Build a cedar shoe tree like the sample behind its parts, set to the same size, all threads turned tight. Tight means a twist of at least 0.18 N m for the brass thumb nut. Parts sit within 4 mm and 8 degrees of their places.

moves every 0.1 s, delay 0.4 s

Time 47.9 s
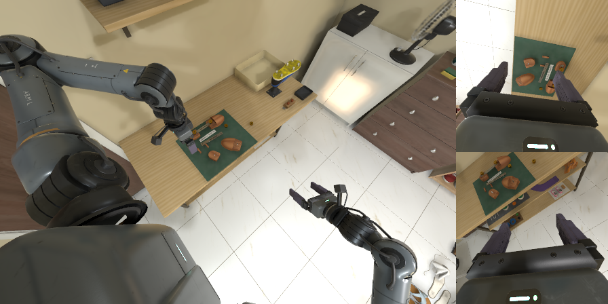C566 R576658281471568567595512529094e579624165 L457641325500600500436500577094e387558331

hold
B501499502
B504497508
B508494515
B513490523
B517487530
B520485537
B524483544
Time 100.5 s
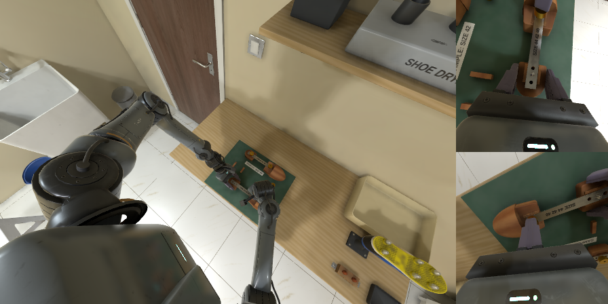C566 R532714280501600500426500567000e518651192 L507721299554573459439500421055e427608339

R500500500500442501500
R500500500500443500500
R500500500499443500500e509496507
R500500500499442500500e500499502
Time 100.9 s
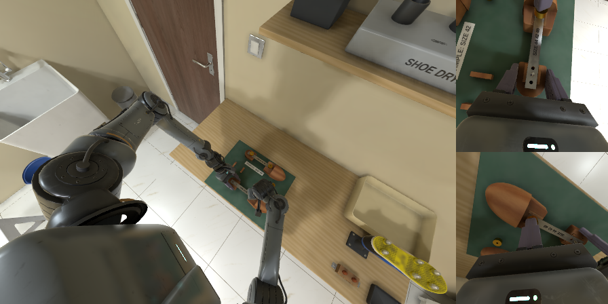C566 R532714280501600500401501484000e523649197 L507721299554573459439500421055e427608339

R499501499500442500500e500500500
R500501500500442500500e500500500
R501500500500442500500e501500501
R499500500500442500500e501500500
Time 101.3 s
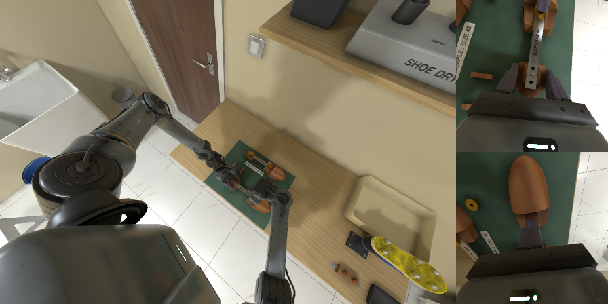C566 R532714280500600500451500413000e528647201 L507721299554573459439500421055e427608339

R500500500500442500500e499500499
R500500500500442500500e499500500
R500500500500442500500e500500500
R501500500500442500500e500500499
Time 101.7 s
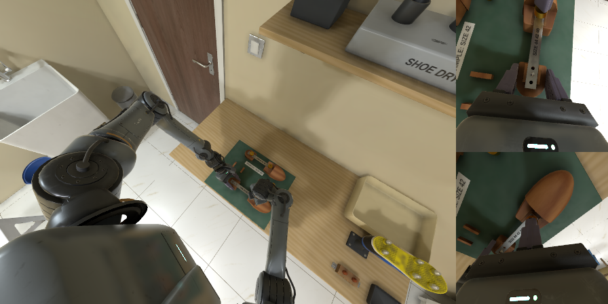C566 R532714280500600500537500407000e529646202 L507721299554573459439500421055e427608339

R500501500500446500500e502499500
R500505500500466500500
R500508500500492500500
R500506500500524500500
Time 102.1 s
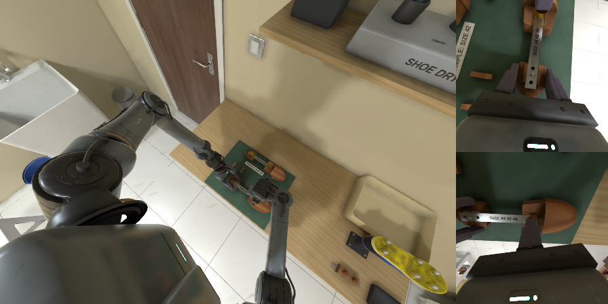C566 R532714280500600500596500471000e529646202 L507721299554573459439500421055e427608339

R500506500500548500500e484509486
R500506499500558500500
R500506499500560500500
R500506498500560500500
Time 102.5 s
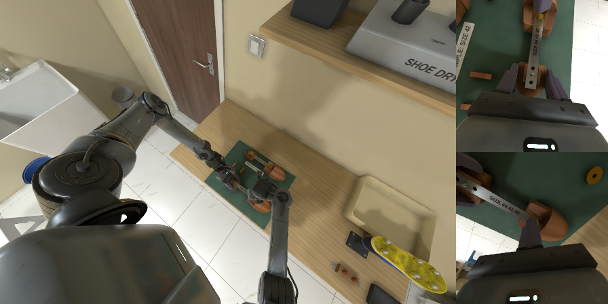C566 R536713283500600500600500504000e534644205 L512719302554573458438500421055e432606343

R499506498500560500500
R499506498500560500500
R499506498500560500500
R499506499500559500500
